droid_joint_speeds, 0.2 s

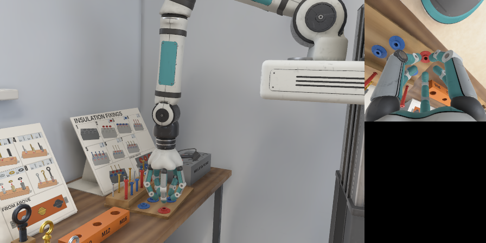R joints -5 60 117 0 4 -68, 448 32 63, 0 0 -100, 30 96 0, 38, tips 0 -27 147, 25 -9 146, 16 22 147, -16 22 147, -26 -9 147. Torso joints 864. Base. Camera 99 858 432, 34 -93 -15, -94 -35 3

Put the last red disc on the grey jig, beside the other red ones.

[0.00, 0.37, -0.25, 0.00, -0.12, 0.00, 0.76, 0.000, 0.000, 0.000, 0.000, 0.000, 0.000, 0.000, 0.000, 0.000, 0.000, 0.000, 0.000, 0.000, 0.000, 0.000, 0.000, 0.000, 0.000, 0.00]
